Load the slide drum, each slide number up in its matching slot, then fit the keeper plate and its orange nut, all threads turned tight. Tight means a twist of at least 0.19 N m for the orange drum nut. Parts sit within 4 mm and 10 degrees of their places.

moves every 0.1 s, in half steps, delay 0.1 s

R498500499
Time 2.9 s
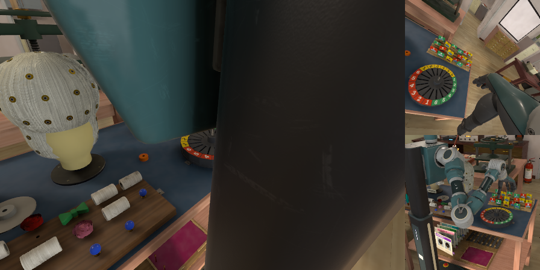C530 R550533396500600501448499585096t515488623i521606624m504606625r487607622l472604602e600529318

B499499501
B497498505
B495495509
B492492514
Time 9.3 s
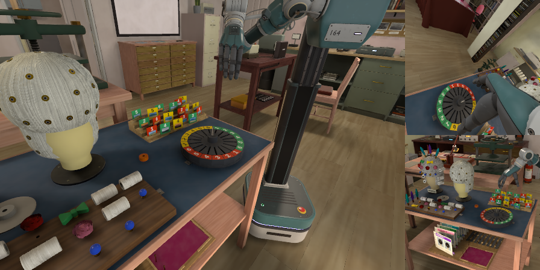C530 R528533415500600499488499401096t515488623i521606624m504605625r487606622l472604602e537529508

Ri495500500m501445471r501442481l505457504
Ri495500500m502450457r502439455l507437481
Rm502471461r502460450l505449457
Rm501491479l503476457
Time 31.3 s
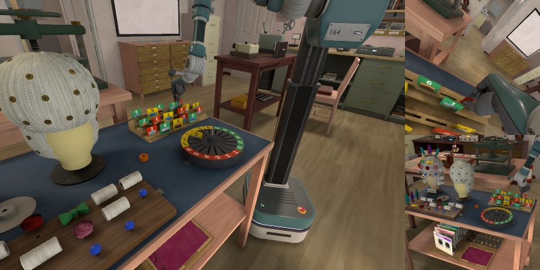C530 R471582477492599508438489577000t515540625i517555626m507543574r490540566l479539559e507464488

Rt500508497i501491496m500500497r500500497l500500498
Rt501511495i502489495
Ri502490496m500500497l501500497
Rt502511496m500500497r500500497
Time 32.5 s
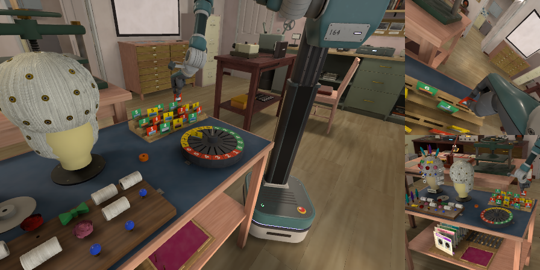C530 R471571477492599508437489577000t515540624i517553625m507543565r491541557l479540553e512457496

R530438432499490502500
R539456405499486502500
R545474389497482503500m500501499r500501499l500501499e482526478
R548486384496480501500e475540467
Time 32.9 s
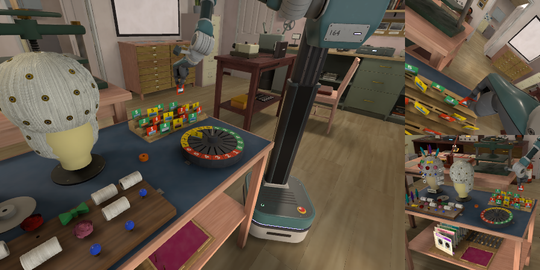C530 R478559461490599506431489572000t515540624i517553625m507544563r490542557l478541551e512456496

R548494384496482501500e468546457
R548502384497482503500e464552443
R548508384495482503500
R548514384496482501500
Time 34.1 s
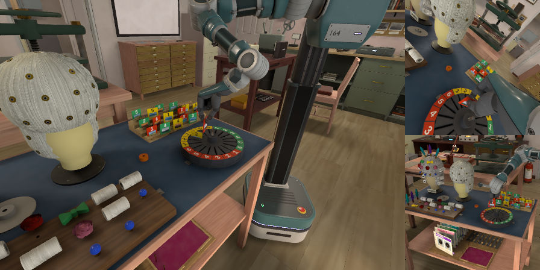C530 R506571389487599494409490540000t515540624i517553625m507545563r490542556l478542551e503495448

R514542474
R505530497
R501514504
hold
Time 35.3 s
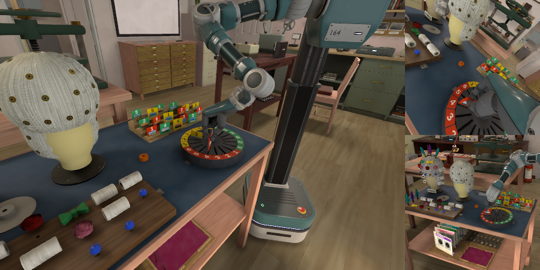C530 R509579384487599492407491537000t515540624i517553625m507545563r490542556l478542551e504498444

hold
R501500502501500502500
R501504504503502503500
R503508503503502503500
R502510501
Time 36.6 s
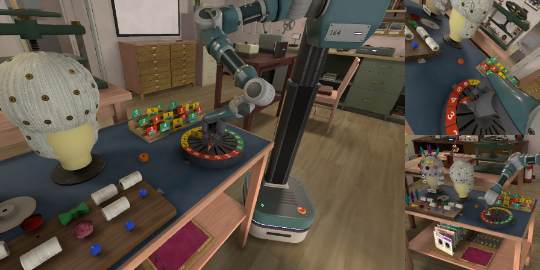C530 R508585385486599500408487537000t515540624i517553625m507545563r490542556l478542551e506502439

R501510496508500498500
R501510498506500498500
R502508499
R502508501
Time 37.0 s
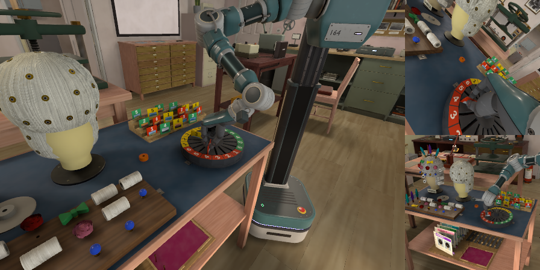C530 R508587384488599505408487536000t515540624i517553625m507545563r490542556l478542551e507503437

R502510501
hold
R501502502
hold
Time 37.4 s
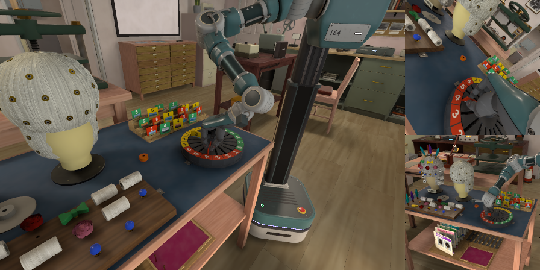C530 R508589384488599505408487536000t515540624i517553625m507545563r490542556l478542551e508504437

hold
hold
R503498503t501505498i500495498
Rt500499500i500499500
R502496501i500501500
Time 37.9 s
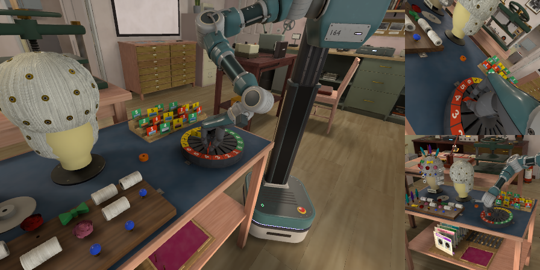C530 R508589384488599505408487536000t515539624i516553625m507545563r490542556l478542551e508504437

R502494501t500499500i500502500
R502490501t500498500i500502500
R501482502t500497500i500503500
R496470509500502500500t500495500i499506500m500499504r500500503l500498503
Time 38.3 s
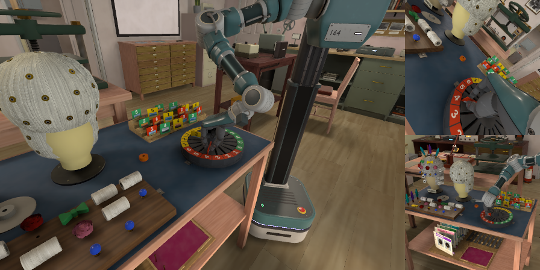C530 R508588384488599505408487536000t515537624i517555625m507545563r490542556l478542551e507503438

R492462523500506500500i499506500r500499504
R477462556500512500500t500497500m500499508r500498508l501498506
R463466586500518500500m500500505l500500504
R453472605500522500500m499501504l501500502
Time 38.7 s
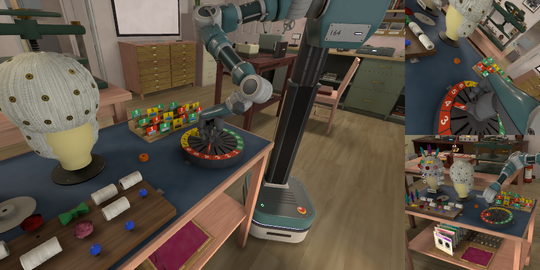C530 R504580392488599506410487542005t515533624i516561625m507544569r490540562l478540555e503496447

R450476610500522500500m499500502r500500502l500500502
R449482613500524500500m500500502r500500502
R449486613500524500500m500500502
R450488615500524500500m500500502l500500501
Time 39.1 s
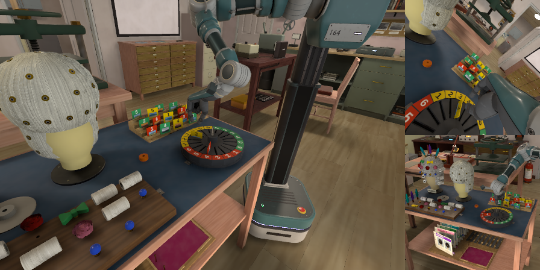C530 R493576416489599507419487557005t515533624i516561625m506544572r490540565l478540558e501483464

R450488615500524500500
R450490615500524500500l501500501
R448492615500524500500m500499501e514448560
R447494613500524500500
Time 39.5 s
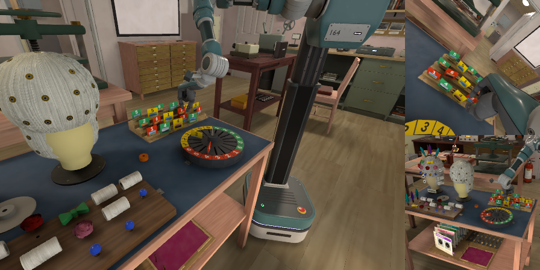C530 R482574440491599508430488570005t515532624i516561625m506544573r490540566l479540559e503471478

R452496608498524501500m500500501l500499501
R459500596500520500500
R467502577500516500500
R476504552500510500500
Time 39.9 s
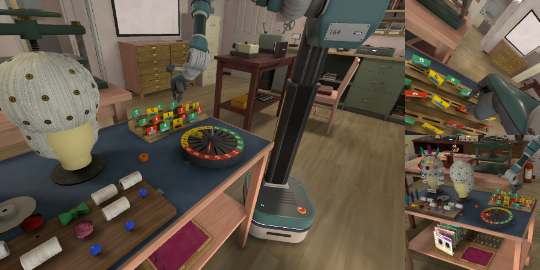C530 R472574462493599509442489581005t515532624i516561625m506544575r490540566l479539560e506463485

R487504530500506500500
R495504514
hold
hold
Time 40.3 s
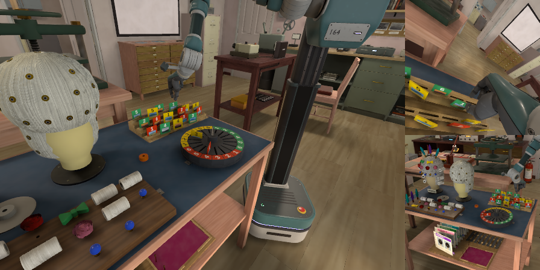C530 R469575468493599509445489583005t515532624i516561625m506544575r490540566l479539560e506463485

hold
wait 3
R503500497
hold
hold
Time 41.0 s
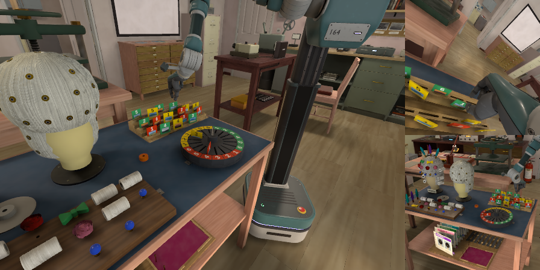C530 R469575467493599509445489583005t515532624i516561625m506544575r490540566l479539560e506463485

hold
R502506499
R502516499
R502524499
R502526499500502500500
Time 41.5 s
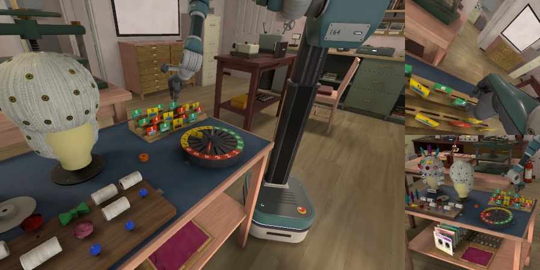C530 R469577467493599509445489583005t515532624i516561625m506544575r490540566l479539560e505465483

R504522499
R502514501t500502500i500498500
R502506499t500504500i500496500
R502502499i500496500
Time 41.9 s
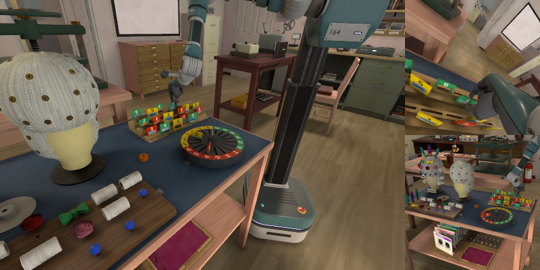C530 R469582467493599509446489583004t515533624i516561625m506544575r490540566l479539560e504467481

Rt500504500i500495500
Rt500503500i501495500
Rt500503500i501495500
Rt500503501i501495500
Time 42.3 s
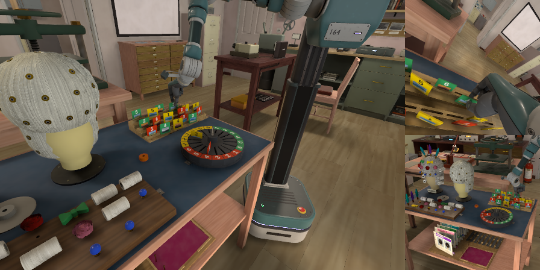C530 R469582467493599509446489583000t515538624i516555626m506544575r490540566l479539560e504467481

Rt500504500
Rt500503499i500496498m500500499
Rt500507497i501492497m500500497r500500498l500501498
Rt501510496i502489495r500500497l501500497
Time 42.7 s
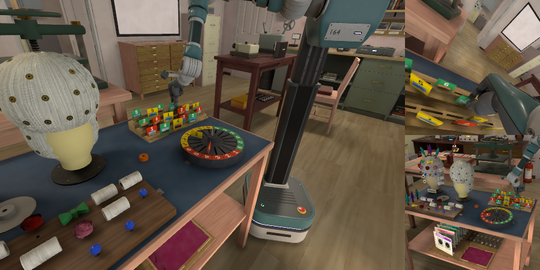C530 R469582467493599509446489583000t515539625i516553626m506544574r490540566l479539560e504467481

Rm500500497l501501497
Rt501511496i502488496m500500497r500500497l501501497
Rm500500497r500500497
Rm500500497l500500498
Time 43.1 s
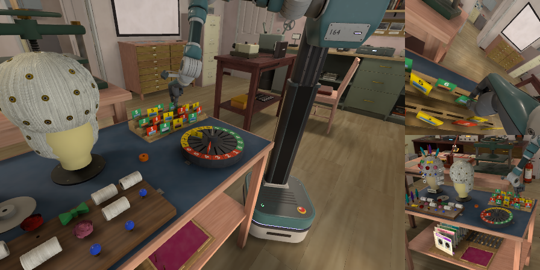C530 R469582467493599509446489583000t515540624i517552626m506544570r490540562l479540556e504467481

R502490499m500500497r500500497l500500498
R502478499
R504460499m500500497r500501497l500501498
R509448496500498500500
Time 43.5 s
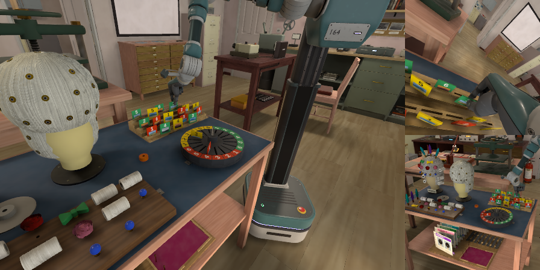C530 R469579467493599509446489583000t515539624i517552626m506544567r490540559l479540554e505464483

R525446477502490499500t502511496m500500497r500501498l500501498
R544454455504484499500e508490516
R563470434503476497500
R578486418503470495500i502489496m500501499r499501499
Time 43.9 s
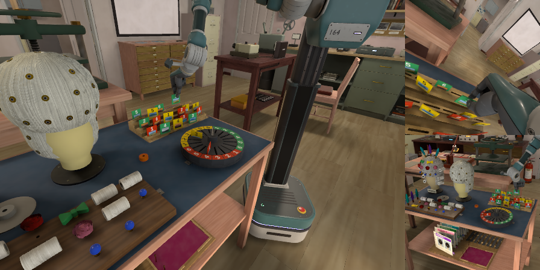C530 R475569461493599510439488578000t515539624i517552626m506544564r490541557l478541552e507461487

R586500411505468497500
R586510411505468497500
R586518411505468497500
R585520414505470497500r500502499
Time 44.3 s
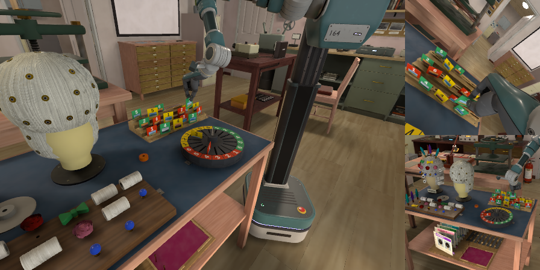C530 R493569442493599512422487561000t515539624i517552626m506545563r490542557l478541551e503471477

R583524414505470497500
R580526419506470498500
R569528432504474499500
R554526446502480499500
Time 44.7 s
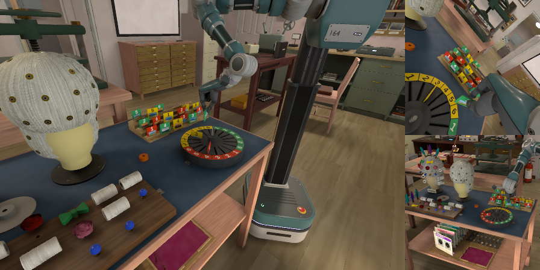C530 R510574424492599515410487542000t515539624i517552626m506545563r490543556l478541551e501487462

R533524469502488499500
R519520487
R508512498499498498500
hold
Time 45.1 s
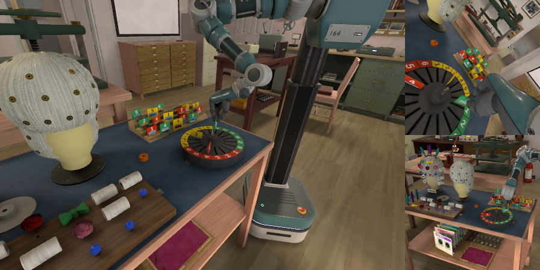C530 R516579418491598515407487535000t515539624i517552626m506545563r490543556l478541551e502493457

R501498502
hold
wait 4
R501498504
hold
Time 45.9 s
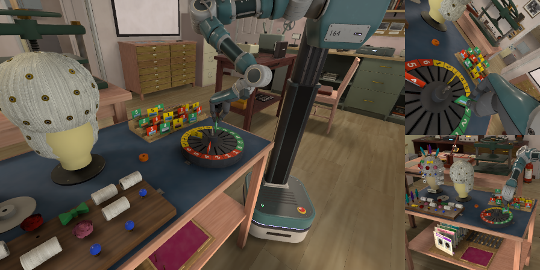C530 R516579418492599515407487534000t515539624i517552626m506545563r490543556l478541551e502493457

hold
hold
R502502501501502502500
R501506502502504506500
R501508502503506505500e501506487
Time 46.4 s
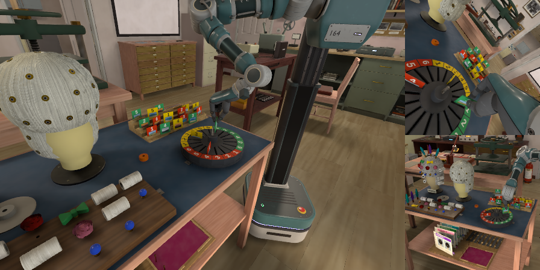C530 R516580418491598515407486535000t515539624i517552626m506545563r490543556l478541551e502494456

R502510501e501502487
R502510499
R502508499
R502508499496500501500t503511496
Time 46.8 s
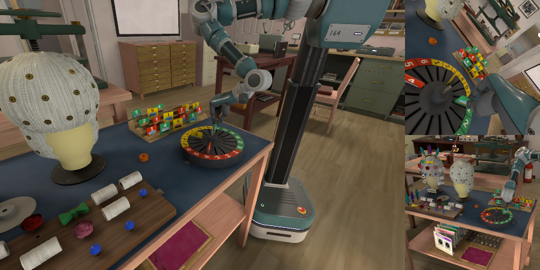C530 R516582418490598517408484537000t515539624i517552626m506545563r490543556l478541551e502495454

R502510501492500502500
R503510505492500502500
R504508507492500502500
R504508507490500503500
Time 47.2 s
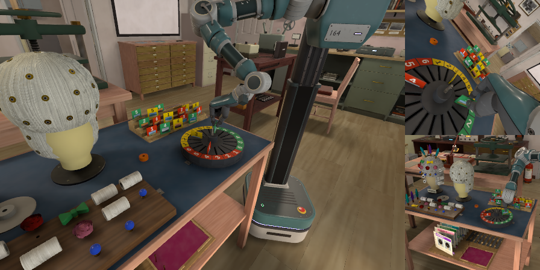C530 R516584418489599512409485538000t516539624i517552626m506545563r490543556l478541551e502495455

R504510507490500503500
R504510507490500503500
R502510508494500502500
R501510504
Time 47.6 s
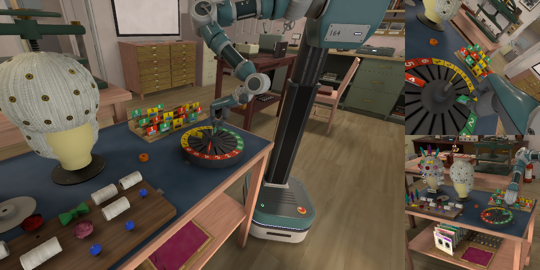C530 R516586419487599506409486539000t516539624i517552626m506545563r490543556l478541551e502495456

R502510501
R502508499
R502506501
hold
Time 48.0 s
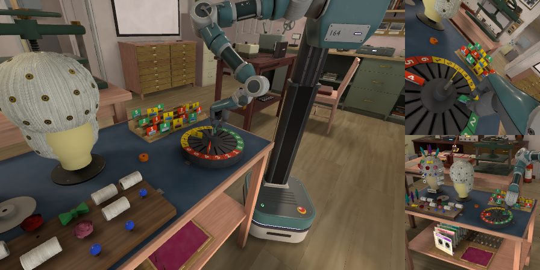C530 R516589419487599506409486539000t516539624i517552626m506545563r490543556l478541551e503496455

R502500501
hold
hold
R502498501t501506498i500494498
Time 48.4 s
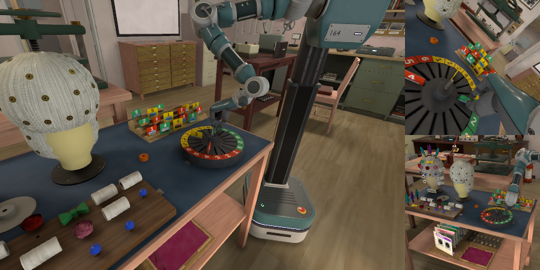C530 R516589419487599506409486539000t516539624i517552626m506545563r490543556l478541551e503496455

Rt500499500i500499500
R501496502i500501500
R501494502t500499500i500502500
R502490501t500499500i500502500
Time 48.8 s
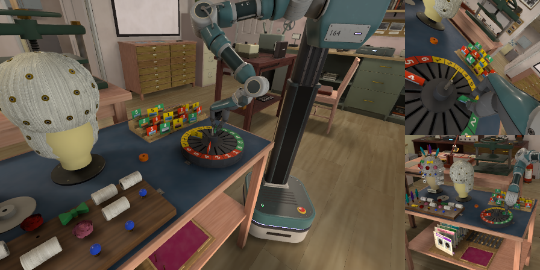C530 R516588419487599506409486539000t516537624i517552626m506545563r490543556l478541551e502496455

R502482501t501498499i500505500
R495466505t500494500i498516501m500499504r500498503l500499502
R485452512498504501500t500493500i497519500m500498507r500499503l500498505
R460446529498510501500t499495500i498510498m500498508r500498506
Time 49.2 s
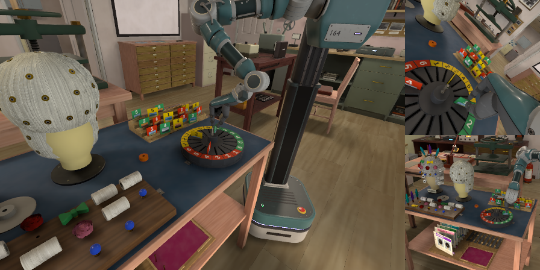C530 R514582420487599505409486540006t516531624i516562627m506544566r490542558l478540553e501491459

R431450545500516500500t499500500i499500498m500498504r500499504
R412462558500520500500i500495500m500499503l501500502
R405474562500522500500m500500502r500500502l501500502
R401482565500522500500m500502503r500500502
